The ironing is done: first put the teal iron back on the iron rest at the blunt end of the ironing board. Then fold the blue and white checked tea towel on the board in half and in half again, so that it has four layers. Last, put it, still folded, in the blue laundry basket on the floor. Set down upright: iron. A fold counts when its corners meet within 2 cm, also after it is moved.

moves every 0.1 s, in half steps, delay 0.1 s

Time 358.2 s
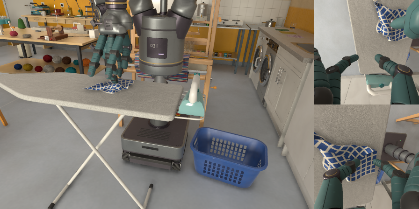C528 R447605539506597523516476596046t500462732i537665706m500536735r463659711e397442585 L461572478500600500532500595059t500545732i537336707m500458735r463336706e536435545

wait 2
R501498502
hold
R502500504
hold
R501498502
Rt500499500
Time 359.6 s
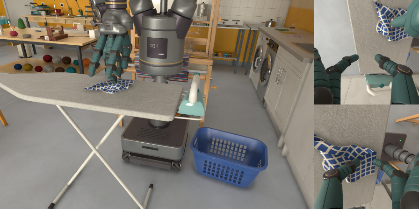C528 R445605540505597523516476596046t500462732i537665706m500536735r463659711e396442586 L461572478500600500532500595059t500545732i537336707m500458735r463336706e536435545

R477498516
R478498514502500499500
R479498515t500499501
R479498515
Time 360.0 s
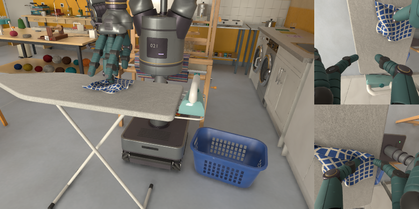C528 R440605543506597523516476596046t500462732i537665706m500536735r463659711e393441589 L461571478500600500532500595059t500545732i537336707m500458735r463336706e536435545

R478498518
R478500518
R478500518
R477500516
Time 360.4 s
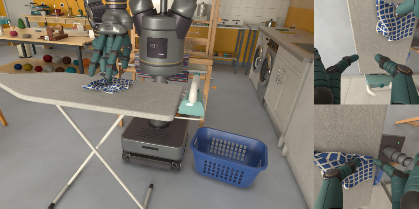C528 R436605546506597523515476596046t500461732i537665706m500536735r463659711e389440592 L461571478500600500532500595059t500545732i537336707m500458735r463336706e536435545

R477500516
R477500516
R480500517
R481500516
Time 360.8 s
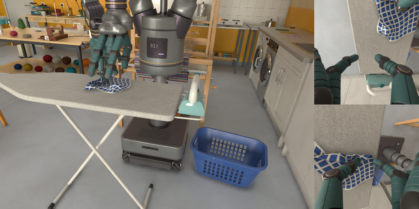C528 R431605548506597523515476596046t500461732i537665706m500536735r463659711e387439595 L461572478500600500532500595059t500545732i537336707m500458735r463336706e536435545

R488500511
hold
R499500503
Rt500499500
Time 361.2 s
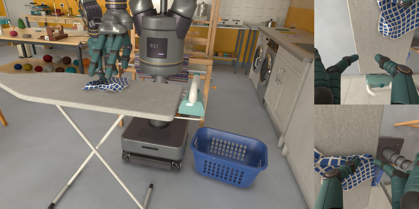C528 R429605550506597523515476596046t500461732i537665706m500536735r463659711e386438596 L461571479500600500532500595059t500545732i537336707m500458735r463336706e536435545

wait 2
R499494503
R494486505
R484484508
R476486510t500501500
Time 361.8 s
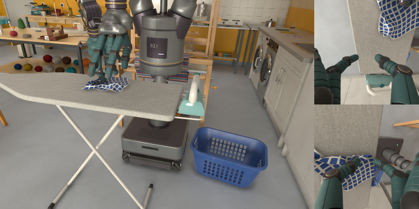C528 R428605550506597523516476596047t500461732i537665706m500536735r463659711e386438597 L461572478500600500532500595059t500545732i537336707m500458735r463336706e536435545

R470490511
R468490512
R471486513496500502500
R475480513493500504500
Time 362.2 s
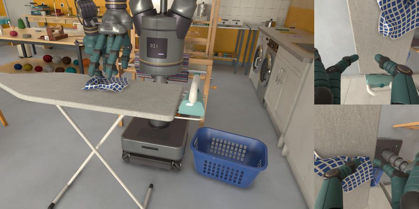C528 R422603552506597524516476596046t500462732i537665706m500536735r463659711e383436600 L461571478500600500532500595059t500545732i537336707m500458735r463336706e536435545

R483476511488500504500
R488476508487500505500
R491476509484500504500
R493476508484500504500
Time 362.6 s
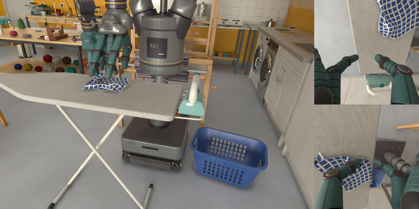C528 R417599554504599516516483597046t500462732i537665706m500536735r463659711e383429606 L461571479500600500532499595059t500545732i537336707m500458735r463336706e536435545

R490476507487500505500
R492476506487500505500
R494476505488500504500
R495480507490500503500
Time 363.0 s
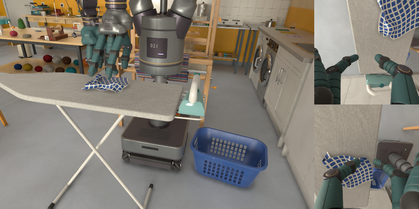C528 R415596554501600506516494598046t500462732i537665706m500536735r463659711e384421613 L461571479500600501532499595059t500545732i537336707m500458735r463336706e536435545

R498486505494500501500
hold
hold
hold
